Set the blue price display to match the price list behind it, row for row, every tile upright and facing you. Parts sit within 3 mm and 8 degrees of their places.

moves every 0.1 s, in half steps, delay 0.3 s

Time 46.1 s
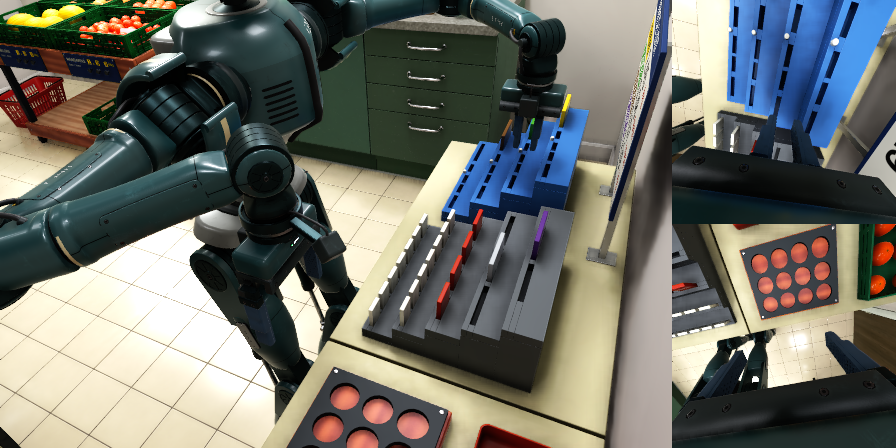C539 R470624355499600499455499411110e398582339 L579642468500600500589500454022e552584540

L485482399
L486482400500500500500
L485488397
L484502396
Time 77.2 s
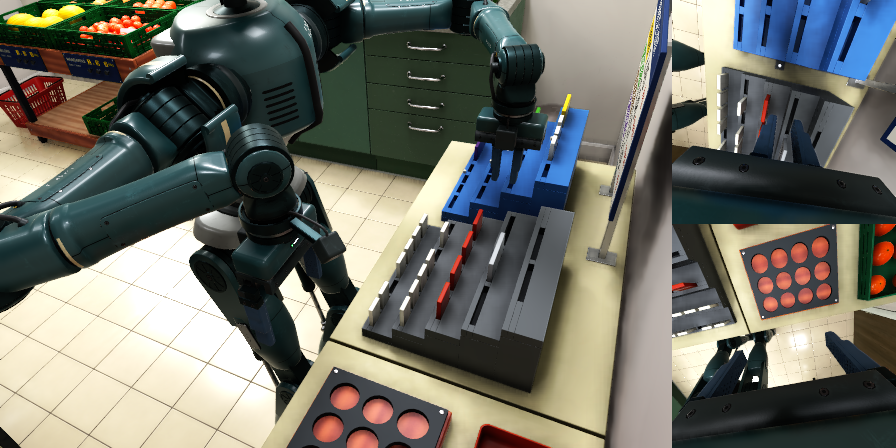C539 R470624355499600499455499411110e398582339 L560642441501600500589499454022e557588516

L463570466
L482570482
L494556495
L500540500
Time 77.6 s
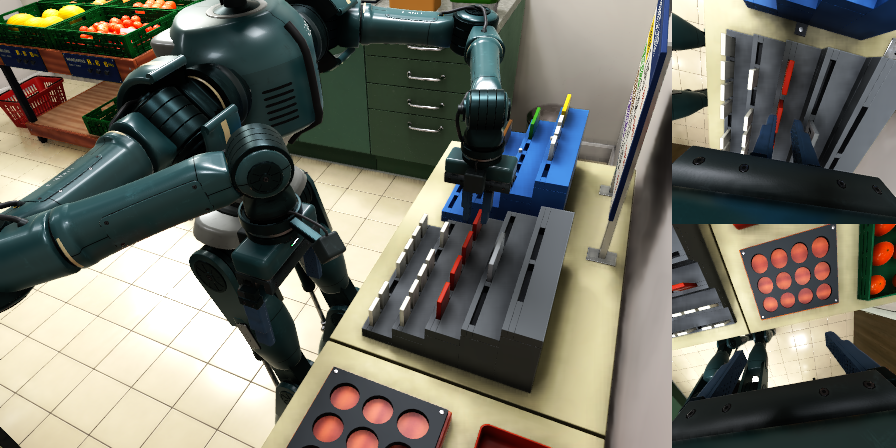C539 R470624355499600499455499411110e398582339 L545654427501600501589500454022e556594501

L502520501
hold
hold
hold
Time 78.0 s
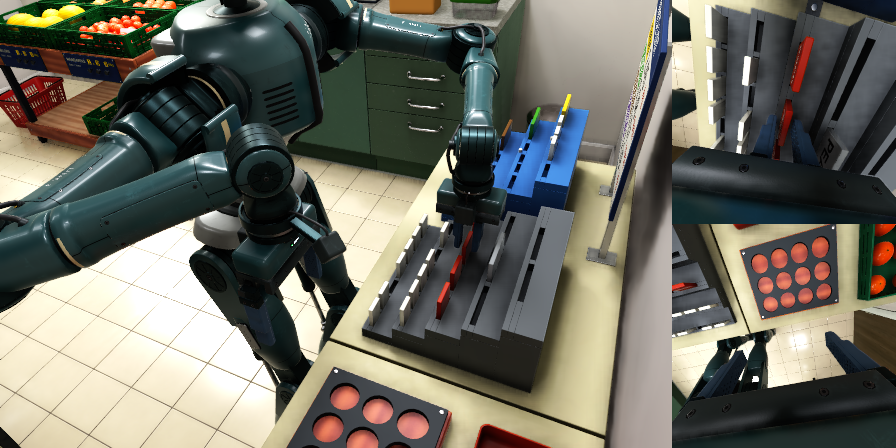C539 R470624355499600499455499411110e398582339 L543666425500600501589500454022e554601497

L500498500500500500478
hold
hold
hold
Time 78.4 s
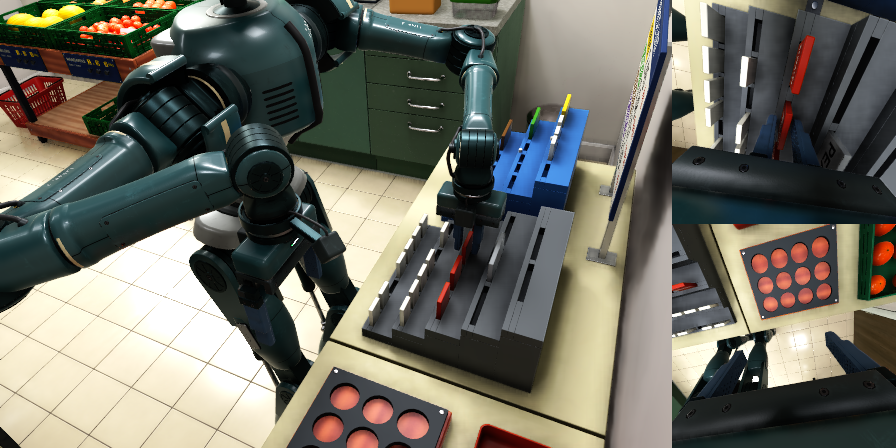C539 R470624355499600499455499411110e398582339 L543667425500600501589500454021e554601497

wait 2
L500492500
L500476500
L502454501
L505432504
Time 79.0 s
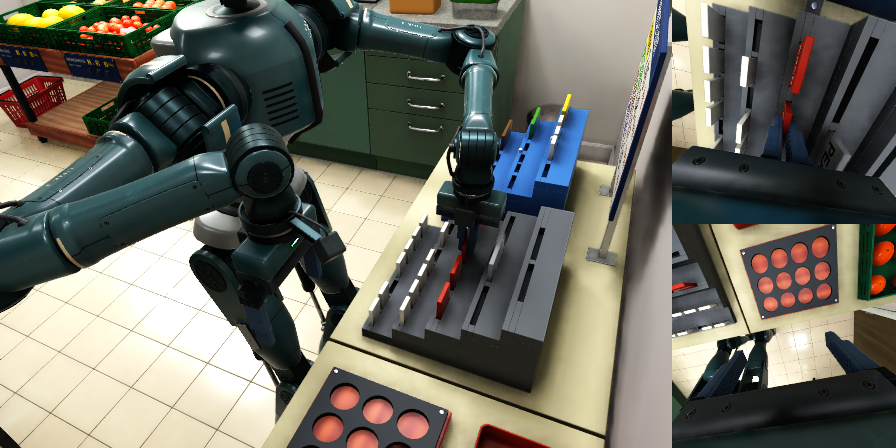C539 R470624355499600499455499411110e398582339 L543667425500600501589500454007e554601497

L514420511
L529414523
L547420536
L560438547
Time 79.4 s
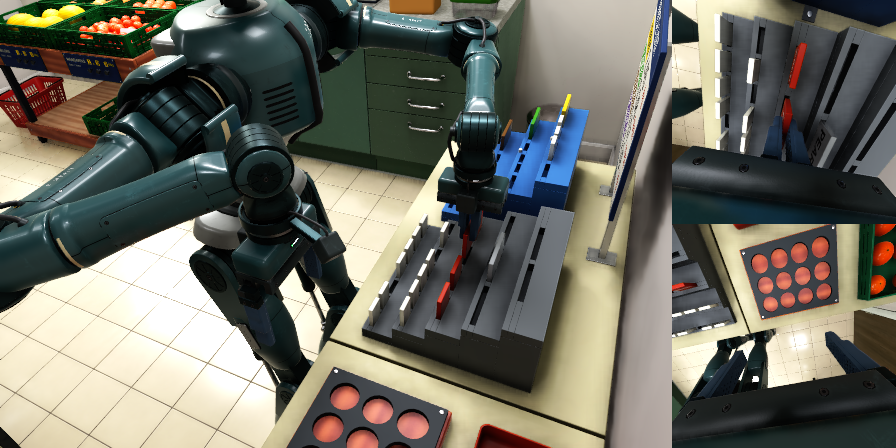C539 R470624355499600499455499411110e398582339 L544658425501600500589500454007e555596498

L570456556
L577474562
L582486564
L581494566
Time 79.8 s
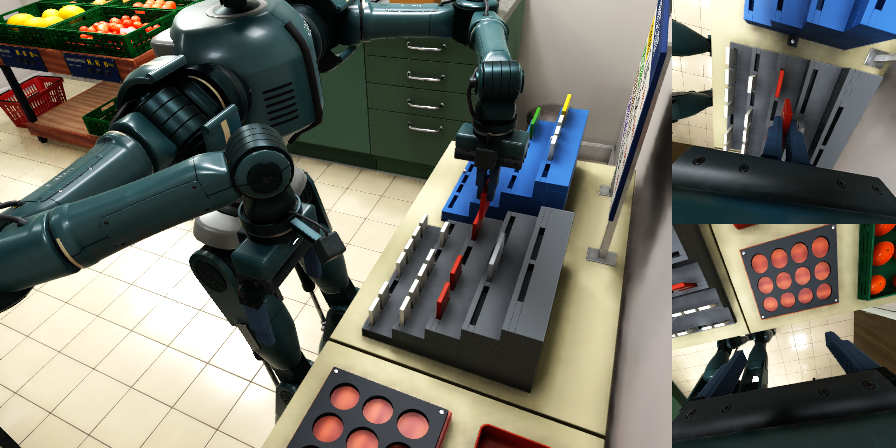C539 R470624355499600499455499411110e398582339 L553641433500600500589500454007e557588507

L581498566
L579500563
L572504557
L561508548499498497500
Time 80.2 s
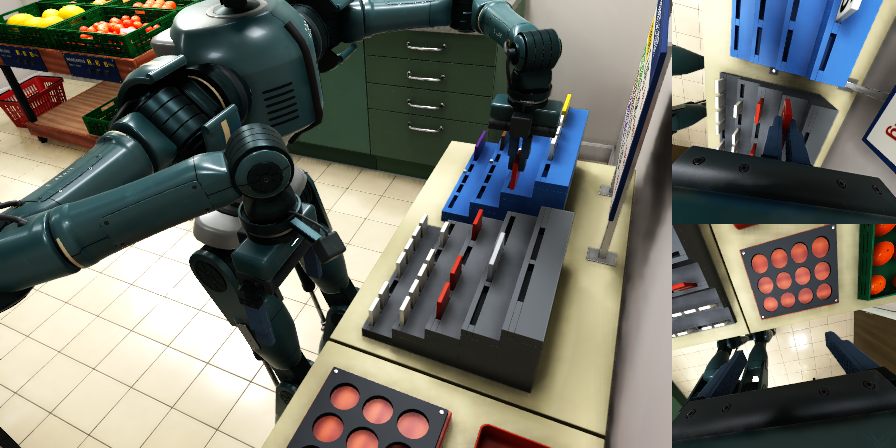C539 R470624355500600499455499411110e398582339 L570637447500600500589500454007e557586520

L543514534
L524522519500500500500
L511520510
L503510504
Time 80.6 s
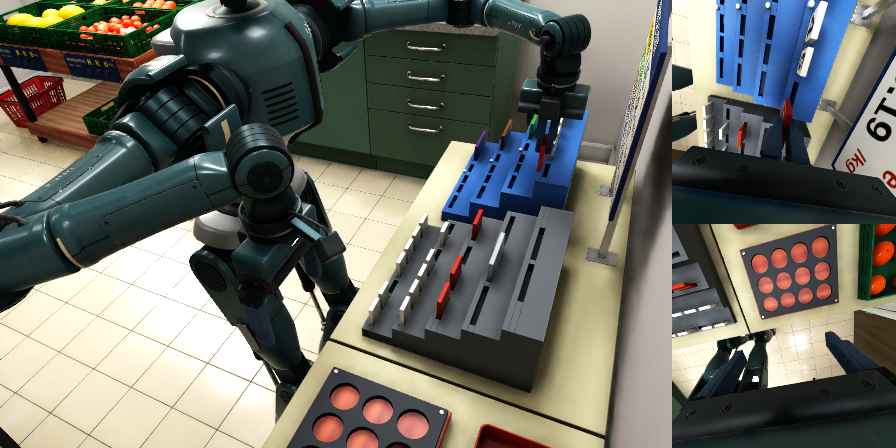C539 R470624355500600499455499411110e398582339 L585637459500600500589500455007e556586528

hold
L500500500
hold
L501508498
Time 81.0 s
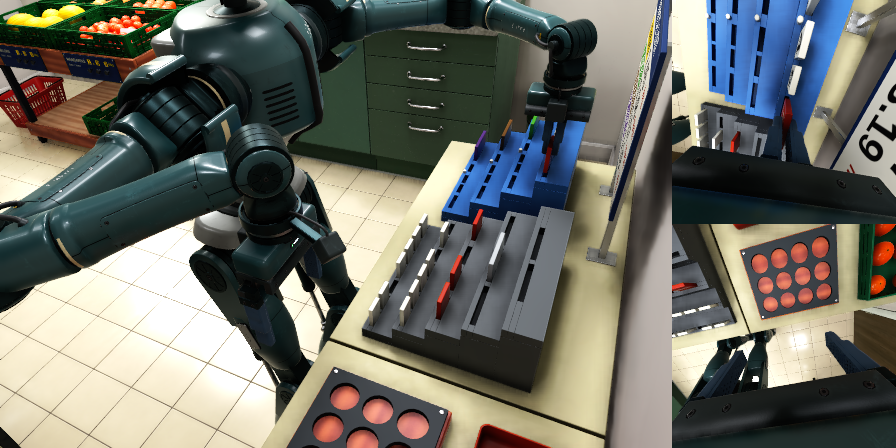C539 R470624355499600499455499411110e398582339 L589641462500600500589500455007e556588529

L500518500
L500528500
L500532500e499504502
L500526500
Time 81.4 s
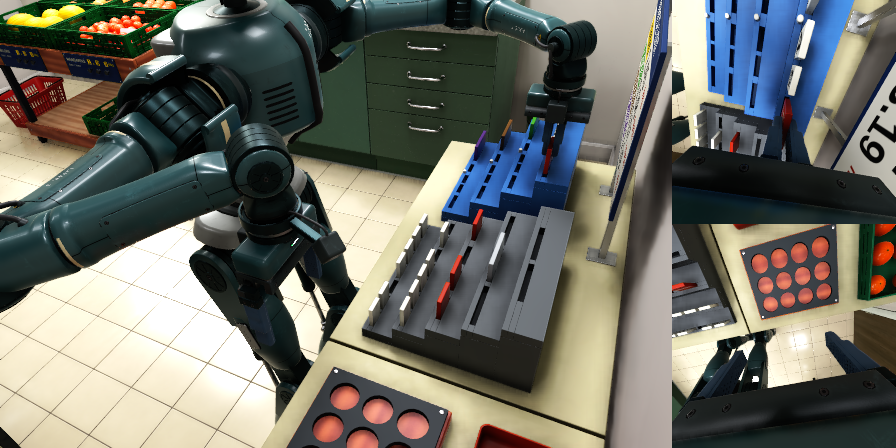C539 R470624355499600499455499411110e398582339 L589642462500600500589500455007e556588529

hold
hold
hold
L500502500500500500515
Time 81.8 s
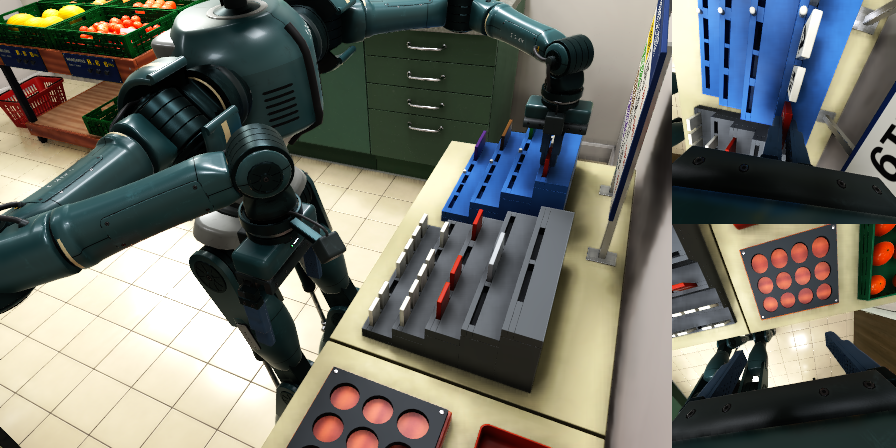C539 R470624355500600499455499411110e398583339 L589647462500600500589500455007e556589529

hold
hold
hold
L500490500
L500474500
